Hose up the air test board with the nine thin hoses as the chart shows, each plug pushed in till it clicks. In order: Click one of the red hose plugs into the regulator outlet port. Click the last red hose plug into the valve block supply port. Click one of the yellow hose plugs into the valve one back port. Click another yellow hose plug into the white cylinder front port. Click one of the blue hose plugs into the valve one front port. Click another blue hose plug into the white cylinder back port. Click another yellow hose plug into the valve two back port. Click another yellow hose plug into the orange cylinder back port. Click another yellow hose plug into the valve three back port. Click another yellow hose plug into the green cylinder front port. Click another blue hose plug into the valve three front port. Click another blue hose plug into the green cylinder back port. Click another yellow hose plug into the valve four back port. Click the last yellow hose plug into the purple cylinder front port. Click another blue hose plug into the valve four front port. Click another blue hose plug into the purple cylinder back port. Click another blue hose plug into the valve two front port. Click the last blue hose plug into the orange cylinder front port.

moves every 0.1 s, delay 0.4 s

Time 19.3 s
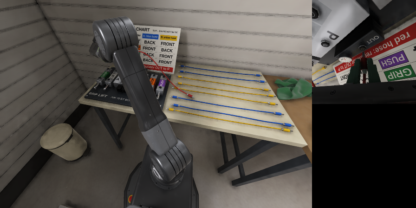C548 R460600437552577537442500581014e472528338 E513548

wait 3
R500501498
R500504497
R500505497
R501504498
R501504499
R501504499
R501505500
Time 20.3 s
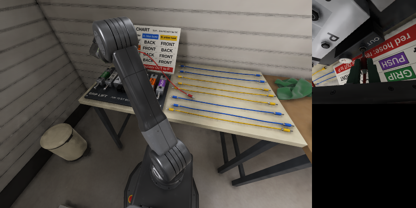C548 R460601436552577537442500581014e471528338 E513548

R501507500
R501508500
R502507500
R502509500
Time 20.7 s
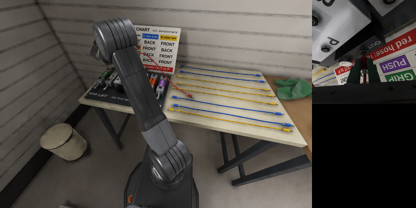C548 R460603436552577538441500581014e471528338 E513548

R502511500499500501500
R502513500
R502514500
R502513500
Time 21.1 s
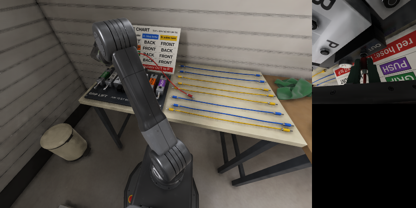C548 R460604436552576538442500581014e471529339 E513548

R502515500
R501500500499500501500
hold
hold
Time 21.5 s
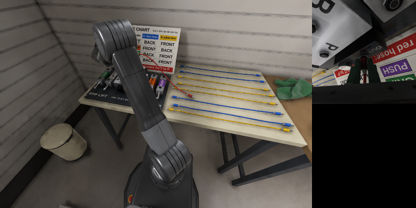C548 R460606436552576538441500581014e470529339 E513548

hold
hold
hold
R501500499500500501513
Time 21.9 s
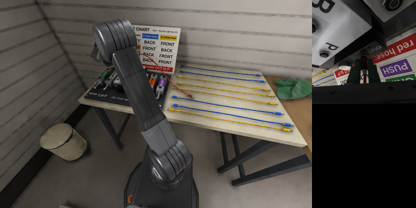C548 R460605436552577537442500581014e470529339 E513548

hold
hold
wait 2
R500498499
R497496497
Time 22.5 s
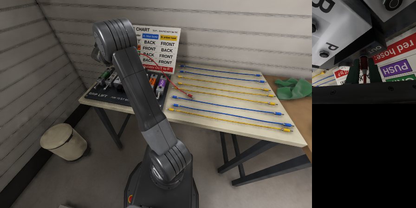C548 R460606436552577537442500581027e471529339 E513548

R493494493499499500500
R489491487498498500500
R487489481496496501500
R494490476492493502500
R504493473488491502500
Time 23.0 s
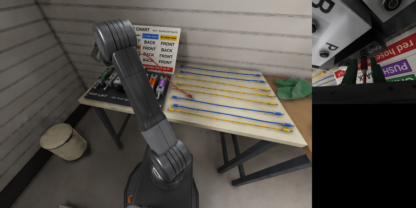C548 R459605435551577537441500581027e470528338 E513548

R514496473486489501500
R521498474486489501500
R524498475486489501500
R524498475486489500500
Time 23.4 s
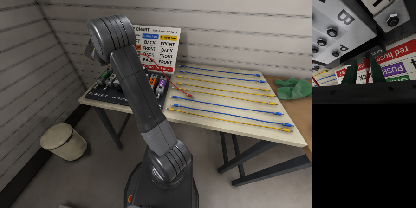C548 R455601427547582534435506575027e473523331 E513548

R525498476486489499500
R525499477486489499500
R525499477486489499500
R526499478486489499500
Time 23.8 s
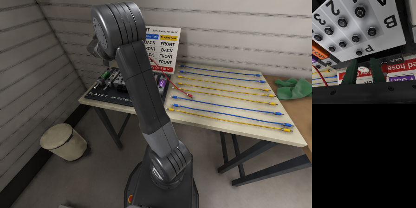C548 R462601417541588525424518562027e479518326 E513548

R526499478486489499500
R526499478486489499500
R525499478486489500500
R526499478486489500500
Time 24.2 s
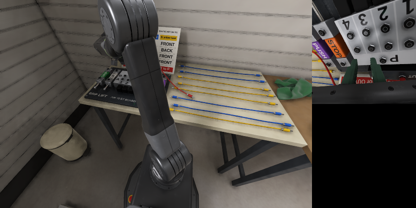C548 R473600407539591513415530543027e486514321 E513548

R527499479486489500500
R527499480486489500500
R527500480485489500500
R528499481486489501500
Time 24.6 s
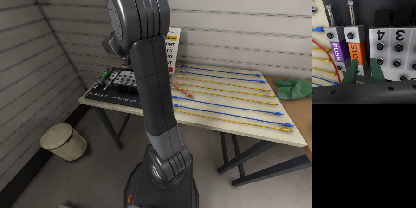C548 R484600397538592500409538520027e492511317 E513548

R529499482486489501500
R529499483486489501500
R529500485486489502500
R530500486486490501500
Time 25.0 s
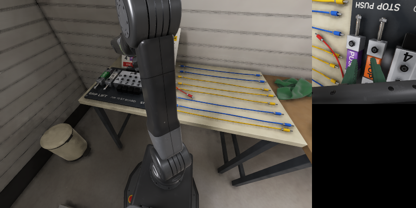C548 R497600387539591484408538492027e497509315 E513548

R531499489486489501500
R532500492486489501500
R533501495486489501500
R533502498486489501500
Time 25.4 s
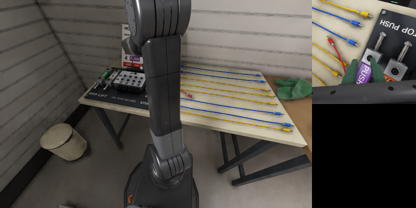C548 R509600381540588474410532471027e500509315 E513548

R533504502486488500500
R532506506486488499500
R530509509487489499500
R528512509487489498500
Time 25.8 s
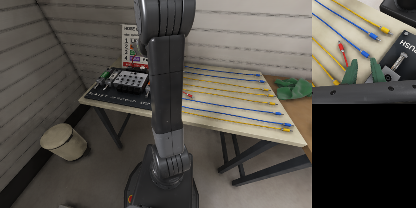C548 R524601377544581461417520448027e504510320 E513548

R524516506489490498500
R519518502491492498500
R513514499495495498500
R507509497498497499500
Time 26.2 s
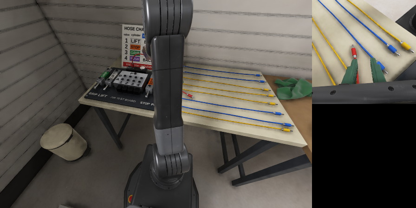C548 R538604380551572453427507432027e505515331 E513548

hold
hold
hold
hold
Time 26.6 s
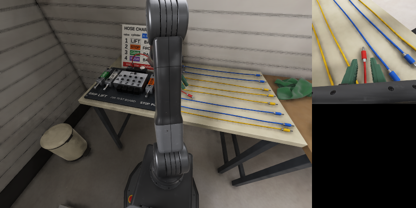C548 R545610381558565450434500424027e506518337 E513548

hold
R500500499
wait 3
R506504495
R511508490
R514511487
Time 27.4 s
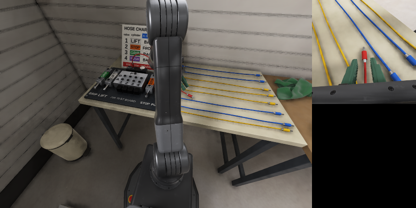C548 R546612381558564451435500424027e506518337 E513548

R514512487
R510512490
R505511494
R502509497
R502506498
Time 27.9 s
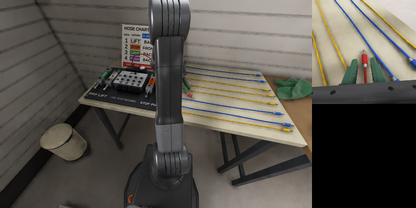C548 R550615377558564451435500424027e508518337 E513548

hold
hold
R500500499500500500474
hold
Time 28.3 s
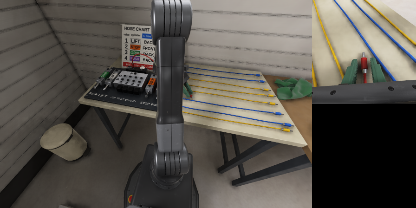C548 R553620374558564450435500424027e509519339 E513548

hold
hold
hold
hold
